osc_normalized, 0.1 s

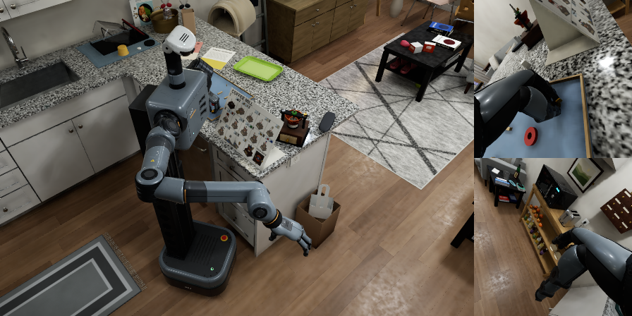R 628 -446 399, 0 0 -100, 100 7 0, 96, tips 16 -13 122, 29 106 123, 6 107 124, -18 107 121. L -58 592 25, 0 0 -100, -100 4 0, 8, tips 17 -34 124, 25 -61 125, 6 -56 125, -13 -40 60. Base. Camera 686 -1133 1494, -23 66 -71, 95 30 -2

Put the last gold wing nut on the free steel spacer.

[0.000, 0.000, 0.000, 0.000, 0.000, 0.000, -1.00, 0.000, 0.000, 0.000, 0.000, 0.000, 0.000, 0.000, 0.000, 0.000, 0.000, 0.000, 0.000, 0.000, -0.001, 0.014, 0.000, 0.000, 0.000, 1.00, 0.002, 0.009, 0.002, 0.000, 0.000, 0.000, 0.000, -0.008, 0.001, 0.000, -0.003, -0.006, 0.000, 0.000, 0.000]
